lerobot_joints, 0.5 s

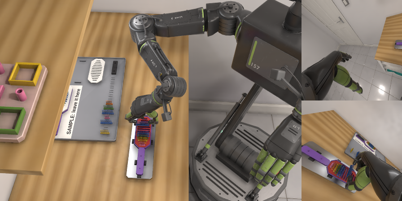R joints 82 46 -87 115 50 -106 113, 478 -234 68, 0 0 -100, 66 -75 0, 23, tips 16 20 107, 16 73 108, 6 43 70, -10 40 62, -22 39 56. L joints 117 49 -76 105 85 -98 56, 464 201 351, 0 0 -100, -100 0 0, 96, tips 15 12 123, 21 -106 124, 4 -106 125, -13 -107 122, -28 -104 102. Torso joints 342. Base. Camera 938 279 1087, -43 -44 -79, -70 71 -1
{"right_j1.pos": 81.5, "right_j2.pos": 45.9, "right_j3.pos": -86.8, "right_j4.pos": 115.3, "right_j5.pos": 49.7, "right_j6.pos": -106.3, "right_j7.pos": 113.4, "right_grip.pos": 24, "right_thumb_x.pos": 16.2, "right_thumb_y.pos": 19.8, "right_thumb_z.pos": 106.5, "right_index_x.pos": 16.4, "right_index_y.pos": 73.2, "right_index_z.pos": 108.0, "right_middle_x.pos": 6.1, "right_middle_y.pos": 43.2, "right_middle_z.pos": 70.2, "right_ring_x.pos": -10.0, "right_ring_y.pos": 40.3, "right_ring_z.pos": 62.5, "right_little_x.pos": -21.7, "right_little_y.pos": 39.2, "right_little_z.pos": 56.3, "left_j1.pos": 117.1, "left_j2.pos": 48.5, "left_j3.pos": -75.7, "left_j4.pos": 105.4, "left_j5.pos": 85.4, "left_j6.pos": -98.3, "left_j7.pos": 55.7, "left_grip.pos": 100, "left_thumb_x.pos": 15.0, "left_thumb_y.pos": 12.0, "left_thumb_z.pos": 123.1, "left_index_x.pos": 21.1, "left_index_y.pos": -105.6, "left_index_z.pos": 124.2, "left_middle_x.pos": 4.0, "left_middle_y.pos": -106.2, "left_middle_z.pos": 125.3, "left_ring_x.pos": -12.5, "left_ring_y.pos": -106.9, "left_ring_z.pos": 121.5, "left_little_x.pos": -28.1, "left_little_y.pos": -104.4, "left_little_z.pos": 102.2, "t1.pos": 342.4, "forward.pos": 0.0, "left.pos": 0.0, "turn_left.pos": 0.0}

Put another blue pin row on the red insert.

{"right_j1.pos": 80.3, "right_j2.pos": 45.1, "right_j3.pos": -87.3, "right_j4.pos": 114.6, "right_j5.pos": 48.5, "right_j6.pos": -105.5, "right_j7.pos": 114.1, "right_grip.pos": 22, "right_thumb_x.pos": 16.2, "right_thumb_y.pos": 21.0, "right_thumb_z.pos": 106.2, "right_index_x.pos": 16.5, "right_index_y.pos": 71.0, "right_index_z.pos": 107.6, "right_middle_x.pos": 6.1, "right_middle_y.pos": 43.2, "right_middle_z.pos": 70.1, "right_ring_x.pos": -10.1, "right_ring_y.pos": 40.5, "right_ring_z.pos": 62.4, "right_little_x.pos": -21.4, "right_little_y.pos": 39.2, "right_little_z.pos": 56.1, "left_j1.pos": 117.1, "left_j2.pos": 48.5, "left_j3.pos": -75.7, "left_j4.pos": 105.4, "left_j5.pos": 85.5, "left_j6.pos": -98.3, "left_j7.pos": 55.7, "left_grip.pos": 100, "left_thumb_x.pos": 15.0, "left_thumb_y.pos": 12.0, "left_thumb_z.pos": 123.1, "left_index_x.pos": 21.1, "left_index_y.pos": -105.6, "left_index_z.pos": 124.2, "left_middle_x.pos": 4.0, "left_middle_y.pos": -106.2, "left_middle_z.pos": 125.3, "left_ring_x.pos": -12.5, "left_ring_y.pos": -106.9, "left_ring_z.pos": 121.5, "left_little_x.pos": -28.1, "left_little_y.pos": -104.4, "left_little_z.pos": 102.2, "t1.pos": 342.4, "forward.pos": 0.0, "left.pos": 0.1, "turn_left.pos": 0.0}
